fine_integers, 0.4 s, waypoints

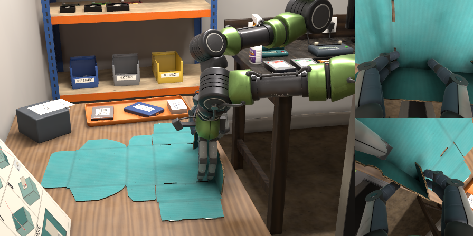R 355 -67 51, 25 -12 -96, 67 -70 26, 39, tips 0 -28 146, 12 28 147, -12 28 147. L 376 62 20, 8 1 -100, 0 -100 -1, 59, tips 0 38 146, 12 -37 147, -12 -39 147. Base. Camera 513 1135 596, -6 -92 -38, -100 8 -2
35539,-6661,5144,27069,11058,2723,3881,0,-2784,14598,1151,2799,14716,-1151,2815,14719,37566,6215,2018,-31252,80,-1221,5932,0,3826,14554,1152,-3748,14675,-1152,-3884,14663,0,0,0

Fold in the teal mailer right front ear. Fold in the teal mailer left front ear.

35261,-5035,5144,28072,8448,2076,3629,0,-2690,14543,1152,2664,14669,-1151,2594,14675,37341,6380,926,-31230,77,-1218,6133,0,4147,14712,1151,-3716,14634,-1152,-3757,14643,-46,-7,1
